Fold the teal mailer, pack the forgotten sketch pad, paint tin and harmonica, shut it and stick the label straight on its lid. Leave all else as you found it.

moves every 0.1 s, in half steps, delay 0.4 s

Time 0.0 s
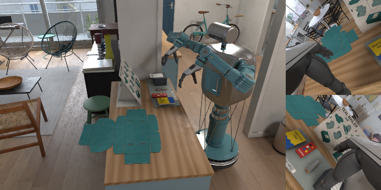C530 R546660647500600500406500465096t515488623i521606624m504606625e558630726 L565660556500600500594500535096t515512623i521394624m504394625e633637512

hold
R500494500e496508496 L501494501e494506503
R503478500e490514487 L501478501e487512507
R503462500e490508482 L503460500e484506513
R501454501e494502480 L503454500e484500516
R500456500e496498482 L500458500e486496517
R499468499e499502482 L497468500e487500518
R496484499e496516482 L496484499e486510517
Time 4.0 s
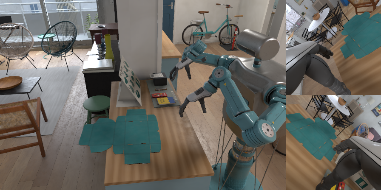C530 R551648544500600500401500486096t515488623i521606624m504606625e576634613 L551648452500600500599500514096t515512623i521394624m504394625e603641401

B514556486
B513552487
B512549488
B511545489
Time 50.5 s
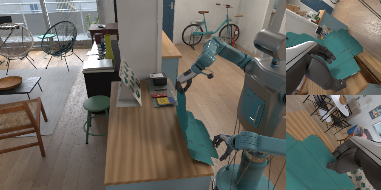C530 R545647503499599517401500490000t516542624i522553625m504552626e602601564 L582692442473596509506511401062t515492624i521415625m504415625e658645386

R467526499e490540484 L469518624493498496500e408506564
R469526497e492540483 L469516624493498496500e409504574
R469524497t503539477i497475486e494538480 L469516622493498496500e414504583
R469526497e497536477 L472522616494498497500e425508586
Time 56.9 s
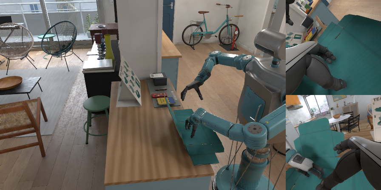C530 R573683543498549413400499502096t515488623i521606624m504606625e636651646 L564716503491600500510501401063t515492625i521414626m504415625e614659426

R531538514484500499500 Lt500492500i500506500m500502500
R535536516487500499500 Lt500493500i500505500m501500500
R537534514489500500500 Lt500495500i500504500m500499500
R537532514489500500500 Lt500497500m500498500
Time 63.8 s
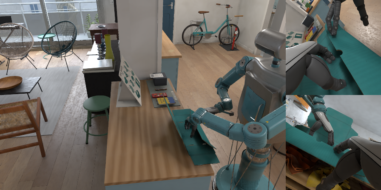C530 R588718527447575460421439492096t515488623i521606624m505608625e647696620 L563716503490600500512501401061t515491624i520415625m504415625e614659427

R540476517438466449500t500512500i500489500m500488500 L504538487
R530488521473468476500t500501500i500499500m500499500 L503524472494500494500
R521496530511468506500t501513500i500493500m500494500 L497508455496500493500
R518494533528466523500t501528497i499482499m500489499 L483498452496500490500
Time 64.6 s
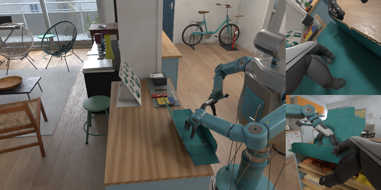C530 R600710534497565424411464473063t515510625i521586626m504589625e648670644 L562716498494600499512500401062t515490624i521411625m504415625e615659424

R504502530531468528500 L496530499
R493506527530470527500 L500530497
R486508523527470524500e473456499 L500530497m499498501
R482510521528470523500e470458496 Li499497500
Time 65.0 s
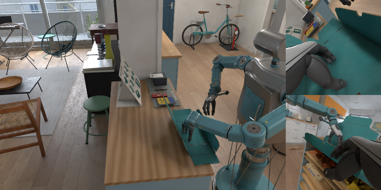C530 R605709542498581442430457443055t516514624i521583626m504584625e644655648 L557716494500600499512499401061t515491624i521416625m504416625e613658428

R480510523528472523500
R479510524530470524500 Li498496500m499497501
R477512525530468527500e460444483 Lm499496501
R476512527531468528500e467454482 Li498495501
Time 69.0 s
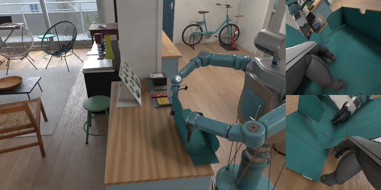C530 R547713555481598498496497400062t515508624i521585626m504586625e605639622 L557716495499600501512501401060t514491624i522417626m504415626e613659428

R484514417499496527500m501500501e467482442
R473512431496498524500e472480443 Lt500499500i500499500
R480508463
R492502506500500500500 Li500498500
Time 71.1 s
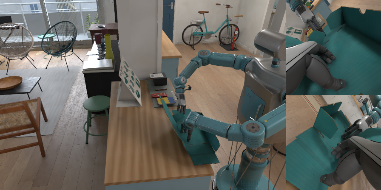C530 R554714550483598498512500401063t515508624i521585626m504586626e604640620 L557716495499600500511501401062t515491624i521414625m504414625e613659429

R503408494501500496500 L507508487496500504500t502502500
R503396475500500494500e499446496 L508496486497498508500t501501500i501502500
R507416451500500492500m500499500e486450472 L510484484497498508500t500499500i500501500m500501501
R507452417503500492500e470464442 L513482451499496507500t499499500m501504500
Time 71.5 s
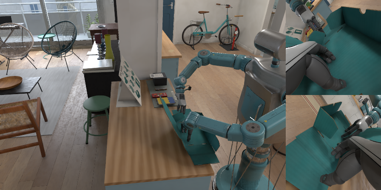C530 R554710550483599498512500401063t515508624i521585626m504586626e604638620 L557716495499600500511500401064t515492624i521414626m503412625e613659428

R507482388501500493500e459482417 L517488404500494508500m501505499
R507506380500500492500e459500408 L520498376500492508500m501504498
R503520387501500490500e465514405 L518498371500492508500
R493556419503500489500e472540412 L514498376500490508500
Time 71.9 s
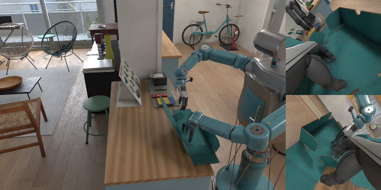C530 R555692539488599499511500401062t515508624i521585626m504585626e601628615 L558713489492600499513500401064t516492624i521415626m503410627e617657420

R483590452504500487500e480564424 L509496378500488508500
R484588479503500492500e490562450 L479498391500484508500
R494564494e497542477 L443500409503478508500
R499544501 L414498439504470510500
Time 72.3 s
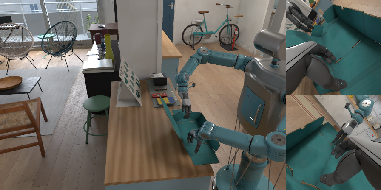C530 R556698516496600501512501401062t515508624i521586626m504585626e593631595 L562712462485599499519502402062t515492624i521415626m504414625e631655403

R500542503 L401500472506466508500
R500542500 L421504520504474507500
R497542500 L455504562501486504500e465500533
R500534503m500502500 L507506552499502496500e487494510
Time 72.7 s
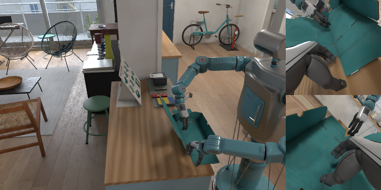C530 R554712514500600502512502401062t515508624i521586626m504585626e592641587 L551712442479598498535506407062t515492624i521415626m504414625e634655400

L548514514497518489500e514498486
Rm500504500 L568512497497524489500e530498470
Rm500504501 L572502507496524493500e535494467
Rt499501501 L568496525494524497500i501499500e528492475
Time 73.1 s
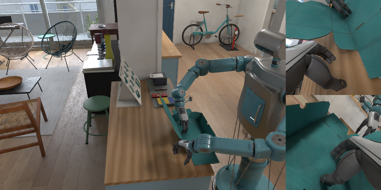C530 R554716513499600499512500401060t515508624i521584625m504583625e592645586 L542712449478597497545508411062t515492624i521415626m504414625e628656407

Ri499503501m499503501 L558498541494526500500e518494484
Rt499502500 L541498555494524503500e503498497
Ri499504500 L523498568496522507500e489500508
Rm500503501 L504504575496516513500e482506516
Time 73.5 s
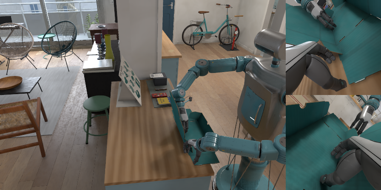C530 R554716513500600500512500401062t516507624i522584625m504585625e592645586 L558712451482598498529503404062t515492624i521415626m504414625e634655400

Ri499505500 L491512576496508518500e476510521
L473516572496504524500e473512527
L456516564497502525500e470514533
L465512541500500517500
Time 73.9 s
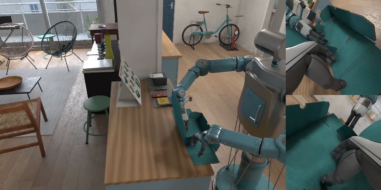C530 R554716513500600500512500401062t515508624i521584625m504585625e592645587 L564712465476597497513500401062t515492624i522414626m504415625e633655401

Ri499505500 L486506511
Rt499502501 L508500458501500484500
Ri499506501 L530496405503500460500
L552494388506500458500
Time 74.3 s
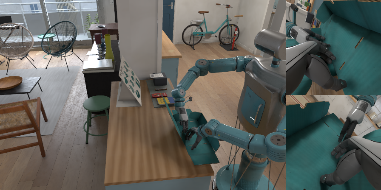C530 R554716513500600500512500401062t515508624i521584625m504586625e592645587 L558715478460592495512500401062t515492624i522414626m504415625e627658407

L572494397507500470500
Rt499500500i499505500 L589496408503500486500
Rt499503500i500499500m500499500 L602498418
Rt500509499i500495499m500496499 L615502445499500507500
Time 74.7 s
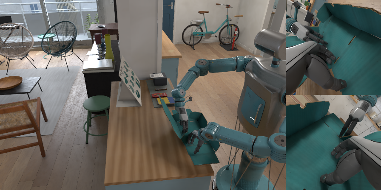C530 R554716513500600500512500401062t516509625i521584626m504586625e592645587 L565714463479598497512500401062t515492624i522414626m504415625e633655402

Rt500513499i500492499m500495499 L623506476497500520500
Rt500512499i499494500m500496500 L605508514496500524500
Rt500510499i499496500m500499500 L575508544496502524500
Rt500505500i500498500m500502500 L518508552499502518500
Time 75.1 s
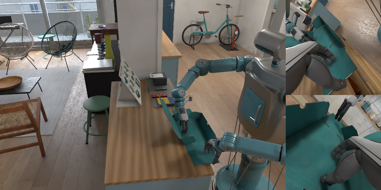C530 R554716513500600500512500401062t516508625i521584625m504585625e592645586 L587713446482598498512500401062t515492624i522414626m504415625e655651388

Rt500502500i500499500 L465508544501500510500e460518508
Rt500500501m500502501 L429506528501500501500e432524517
Rt500499501i500500501m500502501 L414500516501500493500
L415496525501500482500
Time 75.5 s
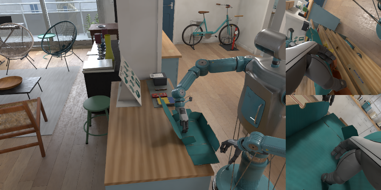C530 R554717513500600500512500401055t515513624i521584625m504582624e592645586 L602714453465593495512500401062t515492624i522414626m504415625e669647384

Rt500498500m500503501 L424494545503500472500
L442496566504500465500
L463502579504500462500
Ri499501500 L494504582504500467500
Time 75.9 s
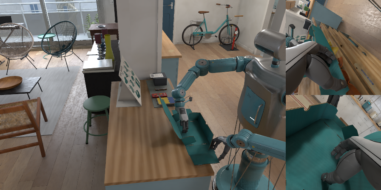C530 R554716513499600500512501401055t516512624i522583625m504582625e592645586 L587715458470595496512500401062t515492624i522414626m504415625e653652389

Rt499498500 L524504578503500477500e456504535
L525502551
L508502520500500497500
hold
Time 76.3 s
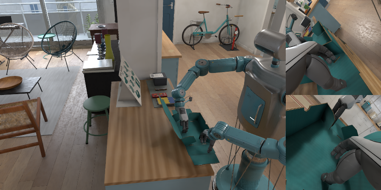C530 R554716513500600500512500401056t516512624i522583625m504582625e592645586 L581714475495600500511500401062t515492624i521415626m504415625e633657402

hold
Rt500497501 Li499500499
hold
L497504500
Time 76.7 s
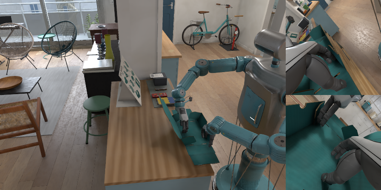C530 R554717513500600500512500401056t516512624i522583625m504582625e592645586 L584715481500600500511500401062t515492624i521415626m504415625e630657404

Li500499500
L494504500
Li501499501
hold
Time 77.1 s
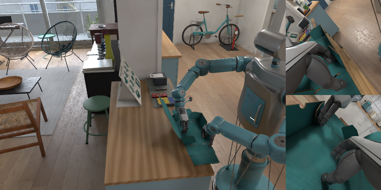C530 R554716513499600501512501401056t516512624i521583625m504582625e592645586 L584715481500600500511500401062t515492624i520415625m504415625e630657404

hold
hold
L497500463499500510500
L494498426499500518500
L494496412499500521500
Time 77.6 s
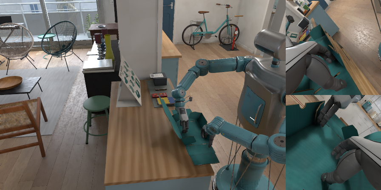C530 R554716513499600501512501401056t516512625i522583625m504582625e592645586 L584715481500600500511500401062t515492624i521414626m504415625e630657404

R500530508 L496496417497502523500
R504514510 L507496436494512531500
R513496510501500501500 L521496456493524538500
R531492508501500504500e501470527 L530496467493528541500
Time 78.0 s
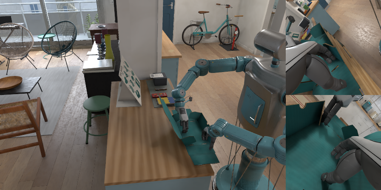C530 R554716513499600501512501401056t516512625i521583625m504582625e592645586 L583714471491600499511501401063t515492624i521414626m504415625e639655397

R544494507500500508500t500498499i500501500m500501500 L535498470493530541500
R537504506 L540500472490530541500
R523516503500500503500t500499500 L542504477490528541500
R508524500 L544510484487524541500
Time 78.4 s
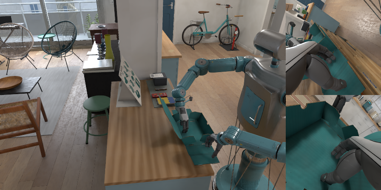C530 R556716514499600501512501401060t515510625i521584625m504585625e592642590 L585713458466594499500498400063t515492624i521414626m504415625e653652389

R504530501 L542516489487518538500
R503532503i501502501 L531520494494508531500
Rt500501500 L516526499500498523500
Ri502504501 L506528500503494517500
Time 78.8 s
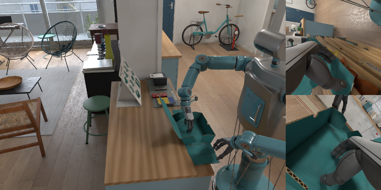C530 R562716514494600500511501401062t515508624i520584625m504585625e593639594 L593712453438579503481488403063t515492624i521414626m504415625e668647385

Rt500502500 L506528500503494517500
Ri502505501 L501528501504492516500
Rt499503500i502506501 L496528507508490511500
L490528507510486510500
